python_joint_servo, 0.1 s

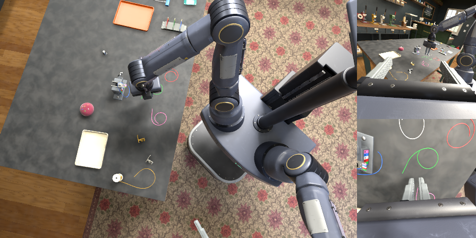R joints 46 -5 7 119 161 -54 94, 262 -423 59, 0 0 -100, -84 55 0, 10. L joints 5 41 9 75 58 89 74, 509 22 235, -24 -97 -7, -96 23 13, 110. Torso joints 446. Camera 374 -132 960, -14 -14 -98, -72 69 1
right.servo_j([0.796, -0.084, 0.118, 2.079, 2.816, -0.949, 1.638])
right.gripper.move(0.010)
left.servo_j([0.092, 0.722, 0.162, 1.316, 1.006, 1.545, 1.297])
left.gripper.move(0.110)
torso.move(0.446)

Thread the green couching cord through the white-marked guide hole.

right.servo_j([0.814, -0.067, 0.102, 2.066, 2.819, -0.937, 1.726])
